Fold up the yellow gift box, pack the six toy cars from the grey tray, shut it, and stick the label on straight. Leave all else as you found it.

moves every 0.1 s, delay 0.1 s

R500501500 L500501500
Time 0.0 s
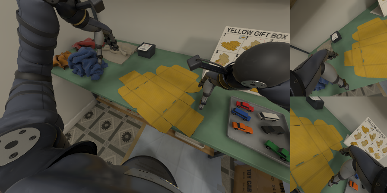C551 R557572314500600500536500593096t515488623i521606624m504606625r487607622l472604602e620556270 L464549350500600500464500407096t515512623i521394624m504394625r487393622l472396602e400559321 E521550

R500499500 L500499500
R500494500e500493500 L500494500e500493500
R500488500e500486500 L500488500e499486499
R500481499e500481500 L500481499e500480500
R500477499e500478501 L500477499e503478502
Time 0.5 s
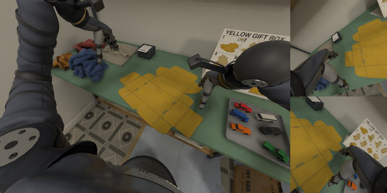C551 R557571314500600500536500593096t515488623i521606624m504606625r487607622l472604602e619556271 L464549350500600500464500407096t515512623i521394624m504394625r487393622l472396602e400559321 E521550

R500477500e499477501 L500476500e503478502
R500478500e500477500 L500478500e501478501
R500479500e500478500 L500480500e500478500
R500482500e500481500 L500482499e500480500
R500484500e500483500 L500483500e500482500
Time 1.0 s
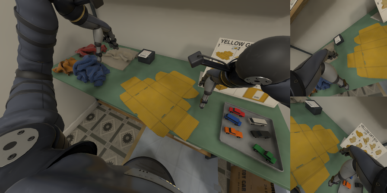C551 R557570314500600500536500593096t515488623i521606624m504606625r487607622l472604602e619555271 L464547350500600500464500407096t515512623i521394624m504394625r487393622l472396602e401558322 E521550

R500484500e500483500 L500484500e500483500
R500484500e500483500 L500485500e500483499
R500482500e500481500 L500482500e499481499
R500479499e500478500 L500479500e499477499
R500478499e500477500 L500478499e500477500
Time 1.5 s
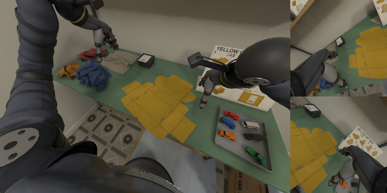C551 R557570314500600500536500593096t515488623i521606624m504606625r487607622l472604602e619557271 L464548350500600500464500407096t515512623i521394624m504394625r487393622l472396602e401560322 E521550

R500479500e500477500 L500479499e500478500
R500483500e501480499 L500482500e499480499
R500489500e501485498 L500488500e496483497
R500495500
L500500500
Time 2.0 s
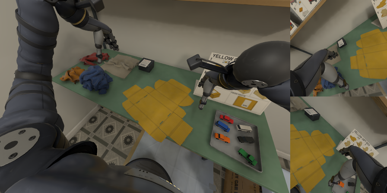C551 R557572314500600500536500593096t515488623i521606624m504606625r487607622l472604602e619557271 L464549350500600500464500407096t515512623i521394624m504394625r487393622l472396602e400559321 E521550

hold
hold
hold
R500501499
B500500496
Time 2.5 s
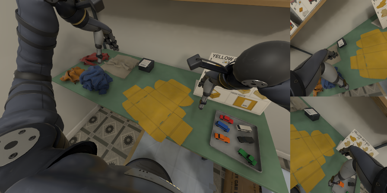C551 R557572314500600500536500593096t515488623i521606624m504606625r487607622l472604602e619556271 L464549350500600500464500407096t515512623i521394624m504394625r487393622l472396602e400559321 E521550

B500500487
B500500476
L502501500 B500500465
R502501499 B500500456
B500500448
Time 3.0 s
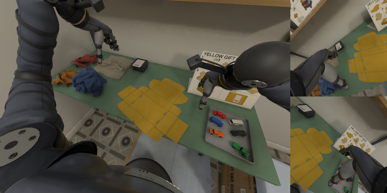C551 R557572314500600500536500593096t515488623i521606624m504606625r487607622l472604602e619556273 L464549350500600500464500407096t515512623i521394624m504394625r487393622l472396602e398559320 E521550

L501501500 B500500440
L501501500 B499500432
R501501499 B499501426
B499501423
B500501417
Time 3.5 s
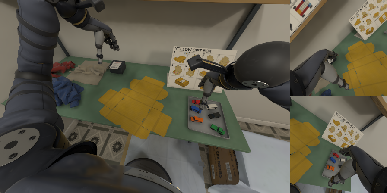C551 R557572313500600500536500593096t515488623i521606624m504606625r487607622l472604602e618557272 L464550350500600500464500407096t515512623i521394624m504394625r487393622l472396602e397559316 E521550

R499499489 B500502417
B500502417
L496494481 B500502419
B500502423
R497500501499501499500 B501501428
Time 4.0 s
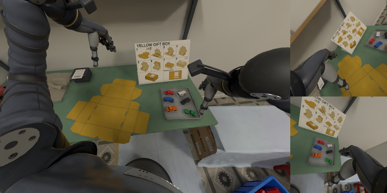C552 R555571308500600501535499594096t515488623i521606624m504606625r487607622l472604602e615555271 L462549344500600501464501407096t515512623i521394624m504394625r487393622l472396602e392558312 E521550

B502501432
B502501435
L506506513 B502501441
R500498496 B501501450
B500501460
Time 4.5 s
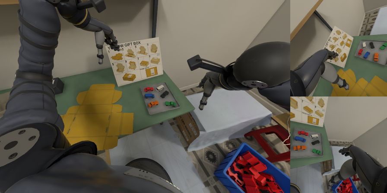C551 R557573313500600499536501593096t515488623i521606624m504606625r487607622l472604602e618556270 L464550350500600499464499407096t515512623i521394624m504394625r487393622l472396602e397559317 E521550

B499501470
L497503503 B500501481
R499503505 B500501491
L499501500 B495501497
R499500498 B484501500
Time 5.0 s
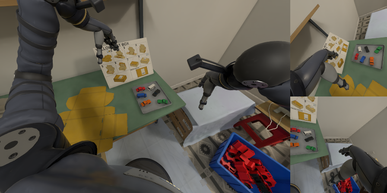C551 R557572313500600500536500593096t515488623i521606624m504606625r487607622l472604602e619556270 L464549350500600500464499407096t515512623i521394624m504394625r487393622l472396602e399559320 E521550

R499499496 B469501504
B456500509
B447499511
B442499509
B440499504
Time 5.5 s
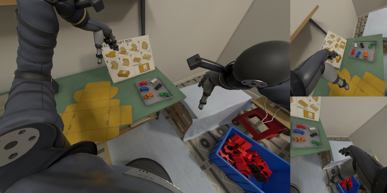C551 R557571314500600500536500593096t515488623i521606624m504606625r487607622l472604602e621556273 L464549350500600500464500407096t515512623i521394624m504394625r487393622l472396602e401559325 E521550

B444499503
B453499504
B466499505
B482499506
B494499506
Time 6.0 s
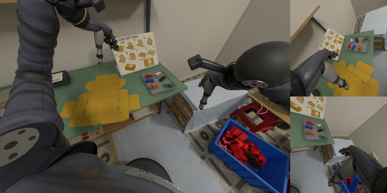C551 R558571314501600501536499593096t515488623i521606624m504606625r487607622l472604602e623556273 L465549351501600501464501407096t515512623i521394624m504394625r487393622l472396602e404559325 E521550

B500499509
B501499517
B501499529
L493501498 B500499540
R493500500 L492502500 B500499550
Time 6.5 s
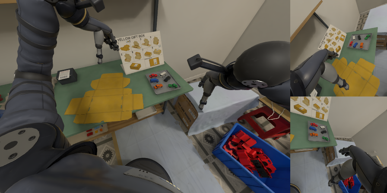C551 R557572314500600500536500593096t515488623i521606624m504606625r487607622l472604602e619556269 L464549350500600500464500407096t515512623i521394624m504394625r487393622l472396602e400558323 E521550

R498501501500499500500 B501499560
B502499570
L508501501 B502499577
B501500580
B500500581
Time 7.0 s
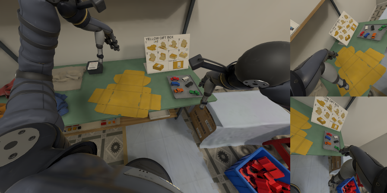C551 R558572314500600500535500594096t515488623i521606624m504606625r487607622l472604602e623557266 L465549350500600500464500407096t515512623i521394624m504394625r487393622l472396602e405559325 E521550

B499500581
B498500580
R496500499 L496501499 B498500577
L500500499 B498500572
B498500566
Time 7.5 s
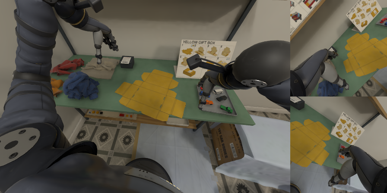C551 R557571314500600500535500594096t515488623i521606624m504606625r487607622l472604602e620556271 L463549350500600500464500407096t515512623i521394624m504394625r487393622l472396602e400559321 E521550

B498499558
B500499553
R500501499 B501499546
B501499536
L502501501 B501499524
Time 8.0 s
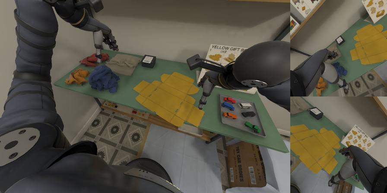C551 R557572314500600500535500594096t515488623i521606624m504606625r487607622l472604602e620556269 L463549350500600500464500407096t515512623i521394624m504394625r487393622l472396602e401559322 E521550

B501499512
R502501499500501500500 L503501499
hold
hold
hold
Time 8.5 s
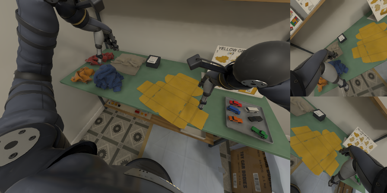C551 R557572314500600500536500593096t515488623i521606624m504606625r487607622l472604602e619556271 L464549350500600500464500407096t515512623i521394624m504394625r487393622l472396602e399559321 E521550

B500500500
E490498
E465493
E437486
E421483
E428484
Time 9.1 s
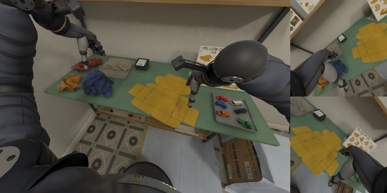C549 R544572321500600500521500598096t515488623i521606624m504606625r487607622l472604602e612557288 L446550342500600500479500402096t515512623i521394624m504394625r487393622l472396602e387559303 E512548

hold
hold
hold
hold
hold
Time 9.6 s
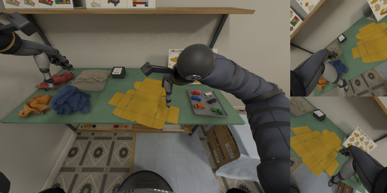C546 R525573327500600500500500600096t515488623i521606624m504606625r487607622l472604602e598558309 L424551328500600500500500400096t515512623i521394624m504394625r487393622l472396602e375560278 E500546

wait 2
R511517513498504500500t500505501i500495501m500494500r500494500l500496502e517497490 L506516516499502500500t500495501i500505501m500506500r500506500l500504502e498499497
R522534526496507501500t500512501i500488501m500488500r500488500l500491505e532494481 L513532533498505500500t500489501i500512501m500512500r500512500l500509505e499498497
R528541532495509501500i500487501m500488500r500488500l500492504e533494478 L516539540497506501500t500489501i500513501m500512500r500512500e504505506
R528541532496509501500t500513500i500488500m500488500r500488500l500494503e525503482 L516539540497505501500t500487500i500512500m500512500r500512500l501506503
R527540532496509501500t500511500i500490500m500489500r500489500l501492503e517512486 L515540540498505500500t500488500i500510500m500511500r500511500l501508503
